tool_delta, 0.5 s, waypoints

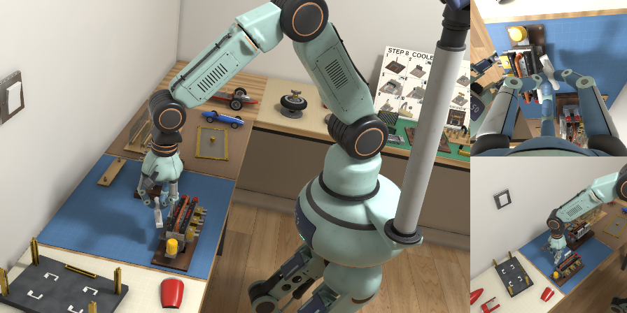R -87 719 919, -1 100 0, -74 -1 67, 7, tips 0 -10 145, 15 9 148, -7 1 143. Base. Camera 851, 7 52 85, 99 -14 0

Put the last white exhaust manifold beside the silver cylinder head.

R494479493500500537493t500506497i485488491m508501496 B500500500
